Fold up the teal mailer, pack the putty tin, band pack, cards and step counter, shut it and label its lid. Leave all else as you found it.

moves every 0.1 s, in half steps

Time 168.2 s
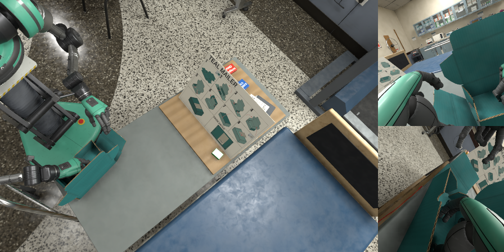C568 R412780298524595481570496571049t515515624i524580625m506579625r490540566l479539560e306716273 L435754345515585449423543547076t515498624i523408625m512406625r490459566l478461559e382754456

L551522556494510529500i500500501m495501500
Ri502500501 L550536552496508528500i500501500m495502500
L544548546497506530500
L534562531498504531500
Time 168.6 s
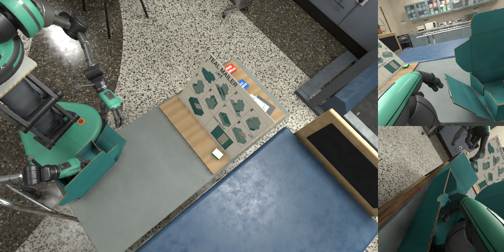C568 R412780299525595481570496571050t515515624i524579626m506579625r490540566l479539560e306716273 L443762356495584446418527551075t515498624i523409625m507408625r490459566l478461559e390745469

L521576514500502530500
L511566501500502521500
L504536496
Ri502500500
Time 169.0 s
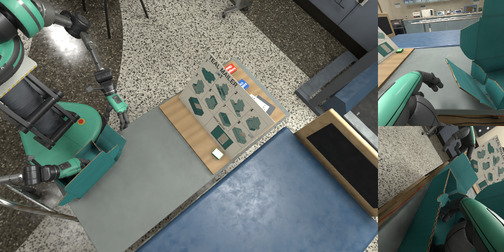C568 R412780299525595481570496571050t515514624i524579626m506579625r490540566l479539560e306716273 L445772357484582446416517552075t515498624i523408625m506408625r490459566l478461559e392743470

L501504499501500501500
L501502499
hold
L492500485499500499500
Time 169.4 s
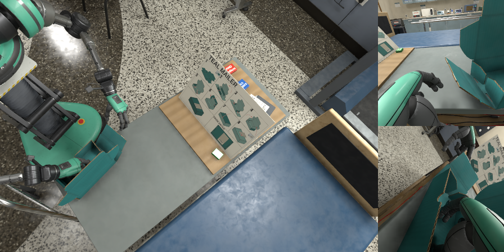C568 R412780299524595481570496571050t515514624i524579625m506579625r490540566l479539560e306716273 L444772357484583446416517552075t514498624i523408625m506408625r490459566l478461559e392743470

L475498463497500494500
Rt504509500 L460494447496494487500
L453490443495486480500
L452488444494476473500
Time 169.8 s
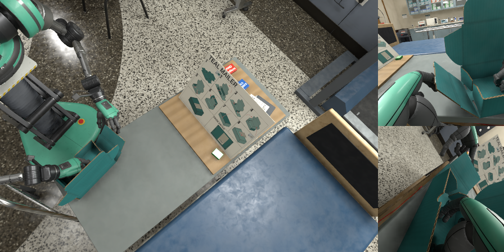C568 R412780298524595481570496571050t515515625i524579625m506579625r490540566l479539560e306716273 L436770346497582443415528545075t514498624i523408625m506408625r490459566l478461559e383751463

L452486444495470467500e374552420
L453486443497466464500e360538405
L456490440502466466500i501500500e361518397
L464492446504476472500e415504424
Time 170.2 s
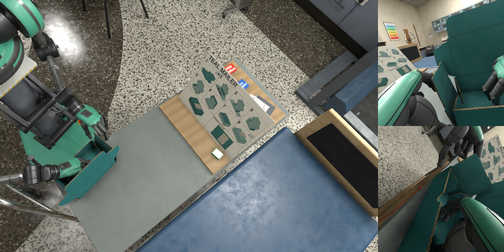C568 R412780298524595481570496571049t515515625i524579625m506579625r490540566l479539560e306716273 L427768335529578445416549525075t515498624i523408625m506408625r490459566l478461559e355759444

Ri501499500 L482494459506500483500e505502479
L496500474509518492500i501499501e568504519
L502504482512524495500e584502527
Rt504508499 L499504482514524495500e570498518
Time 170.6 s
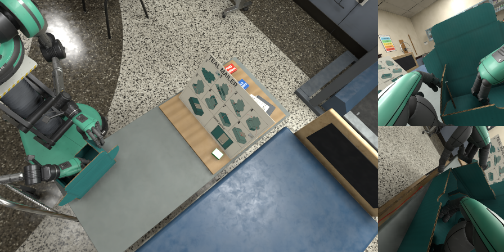C568 R413780299524595481570497571050t515514625i524579625m506579625r490540566l479539560e306716273 L426767330530580447424553537075t515498624i523407626m506408625r490459566l478461559e363760443

L497504481517520492500e555496507
L497504484516514494500
L498504491510508496500i502501500
L500504494
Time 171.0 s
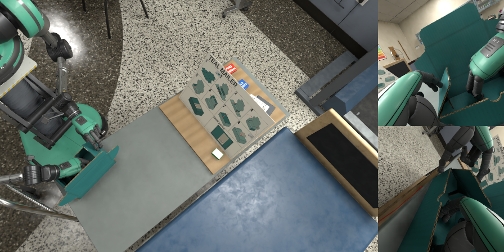C568 R412780299524595481570496571050t515514624i524579625m506579625r490540566l479539560e306716273 L425767329530582452429553547076t515498624i523406626m506408625r490459566l478461559e371759444

L502504496501502501500
Li502502499
Ri502498501
L498504491504512499500i502503500
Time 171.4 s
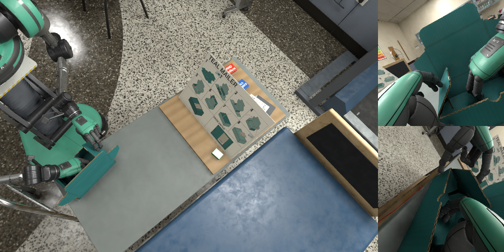C568 R413780299525595481570496571049t515515624i524579625m506579625r490540566l479539560e306716273 L425767328529583452429552548076t515498624i524406625m506408625r490459566l478461559e371759444

Rt504509500 L491504484512532492500
L488506481518550490500
L491508481523556495500
L495510483531548504500i501503500
